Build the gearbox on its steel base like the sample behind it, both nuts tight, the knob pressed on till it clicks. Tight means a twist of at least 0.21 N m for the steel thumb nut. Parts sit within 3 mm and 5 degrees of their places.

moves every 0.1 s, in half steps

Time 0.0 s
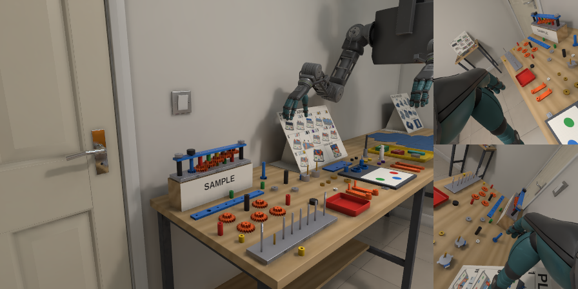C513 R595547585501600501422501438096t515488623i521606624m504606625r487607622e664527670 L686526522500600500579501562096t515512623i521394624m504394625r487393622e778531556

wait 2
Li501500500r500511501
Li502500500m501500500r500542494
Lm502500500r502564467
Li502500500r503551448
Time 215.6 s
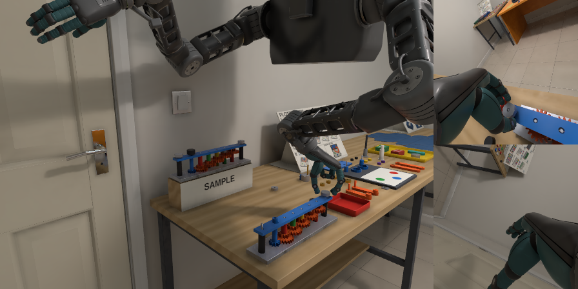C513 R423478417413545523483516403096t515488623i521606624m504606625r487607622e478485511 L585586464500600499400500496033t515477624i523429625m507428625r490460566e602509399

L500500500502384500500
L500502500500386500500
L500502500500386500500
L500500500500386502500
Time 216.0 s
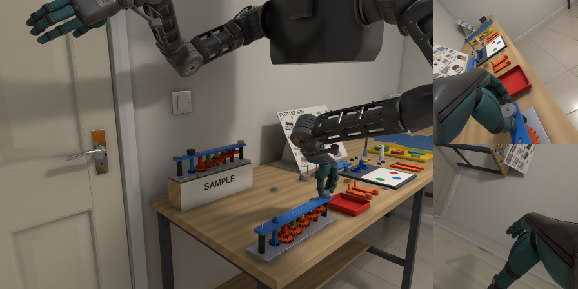C513 R423478417413545523483516403096t515488623i521606624m504606625r487607622e478485511 L585586465501600499436500424033t515477624i523429625m507428625r490460566e624507393

L500500498500384502500
L500500500502384502500
L500500502502384502500
L500500502500394502500t500495500i500504500m500505500
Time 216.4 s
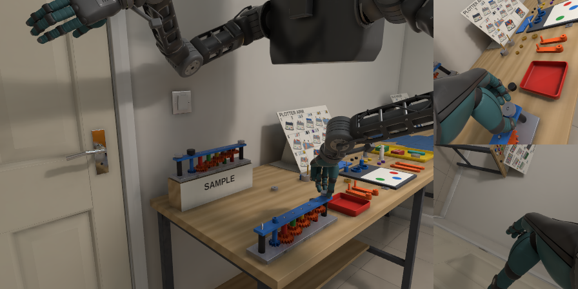C513 R423478417413545523483516403096t515488623i521606624m504606625r487607622e477485511 L585586464501600500514499401033t515477624i523429625m507429625r490460566e646499393

L501502504500432502500t500491500
L499502504501474504500t500496500i500505500m500506500
L497502505t500497500i500505500m500506500
L499502504500508502500t500502500i500502500
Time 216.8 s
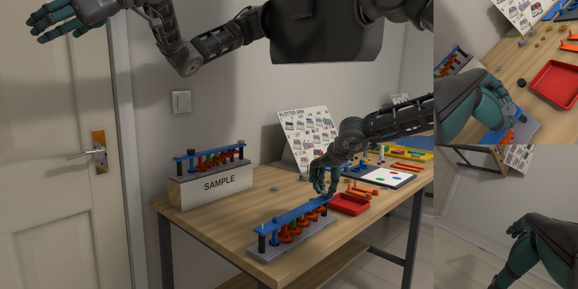C513 R423478417413545523483516403096t515488623i521606624m504606625r487607622e478485511 L585586465500600500533500406023t515473625i524435626m507436626r490460566e653496394

L500502502500548500500t500494499m499501499
L500502500500590500500t501487497i500502499m499502498r500500497
L498500500500612500500t501485496i499504498m500504497
L501500504500616500500t500486496i499506498m500505498r500500497
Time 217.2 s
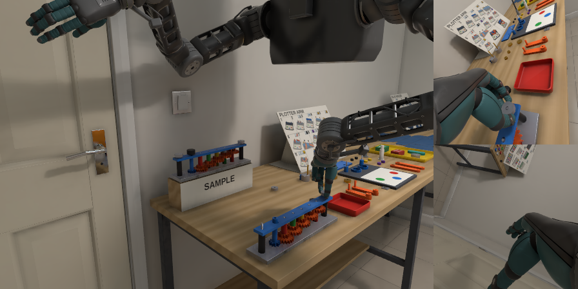C513 R423478417413545523483516403096t515488623i521606624m504606625r487607622e478485511 L585587465500600499472499404021t516470624i524434625m506436625r490460563e641501392

L501498504500618500500t500488496i499507498r500500497e384536503
L501498504500618498500r500500497
L503498503500618498500r500500497
L503498503500618498500r500500497
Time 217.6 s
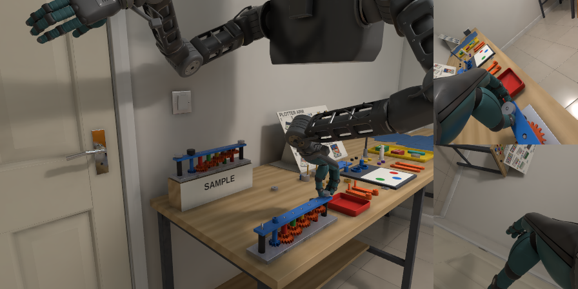C513 R423478417413544523483516403096t515488623i521606624m504606625r487607622e478485511 L585587465499600500410500456020t516471624i524435625m506436625r490460560e618508394

L503498503500618500500
L503498503500618500500t499487497i499505499r500499498
L502496502498618500500
L502498502498620500500
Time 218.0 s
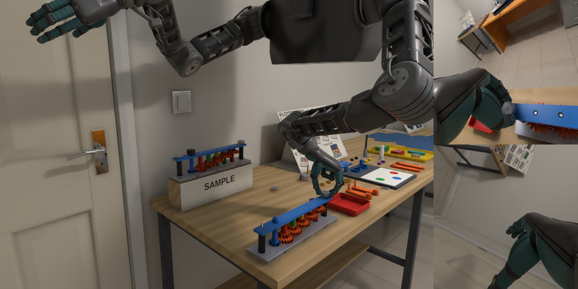C513 R423478417413544523483516403096t515488623i521606624m504606625r487607622e478485511 L585587465499600500407499538020t516471624i524434625m506436625r490459557e598510400

L502498502498620500500i499506498r500499499
L502498500498610500500t499491498i499505499m500503499
L502498500500570500500t500497499i500502499m500501499
L500496500500528500500t500501500i500499500m500499500r500501501
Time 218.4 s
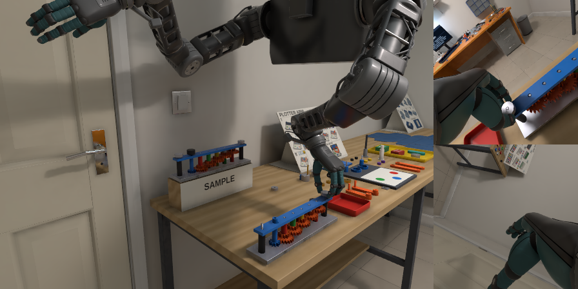C513 R423478417413545523483516403096t515488623i521606624m504606625r487607622e478485511 L585587464500600500447500585022t516471624i524434625m506436625r490458557e583507407

Lt500503500i500497500m500497500
Lt500505500i500495500m500495500
Lt499506500i500494500m500494500r500501504
Lt499504500i500498500r500501505
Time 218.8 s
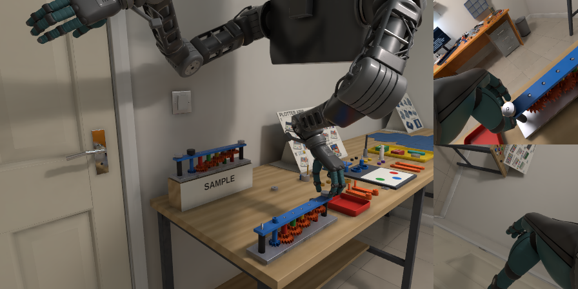C513 R423478417413545523483516403096t515488623i521606624m504606625r487607622e478485511 L585586464500600500448500585033t516477624i524428625m506430625r490460560e582507407

Lr500501506
Lr500500505
L500498500
L500496498500492500500
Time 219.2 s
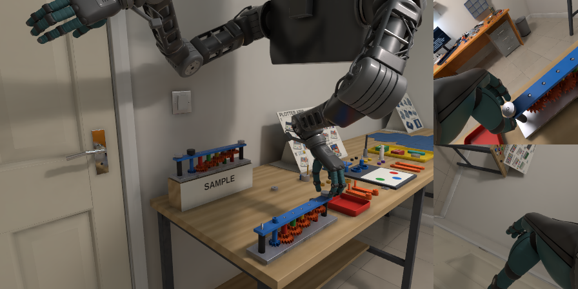C513 R423478417413545523483516403096t515488623i521606624m504606625r487607622e478485511 L585586464500600500447500585034t515478624i524429625m506429625r490460565e582507407

L500498498500454500500
L500500500500412498500
L502500500500388498500
L500500498500384500500
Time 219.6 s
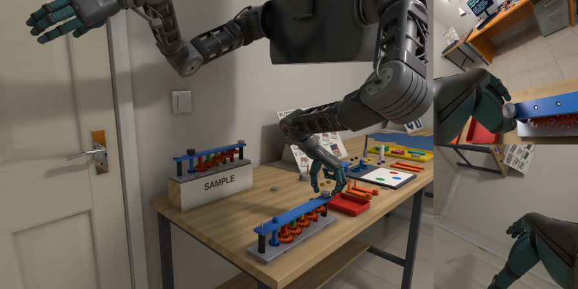C513 R423478417413545523483516403096t515488623i521606624m504606625r487607622e477485511 L585586465500600500407500538034t515478624i524429625m506429625r490460566e593509402

L500500498500384500500
L500500500500384500500
L500500500502384500500
L500500498502386500500
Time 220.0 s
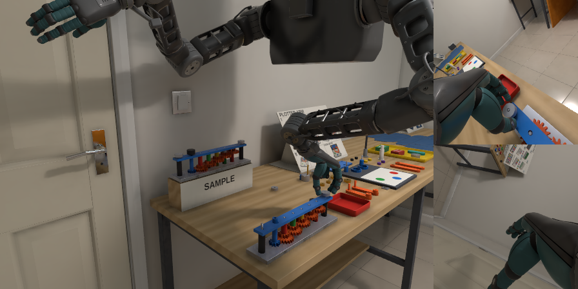C513 R423478417413545523483516403096t515488623i521606624m504606625r487607622e477485511 L585586465500600500410500456034t515478624i524429625m506428625r490460566e613509396

L500502498500386500500
L500502500500384502500e608466480
L500500500500384502500
L500498500500386502500
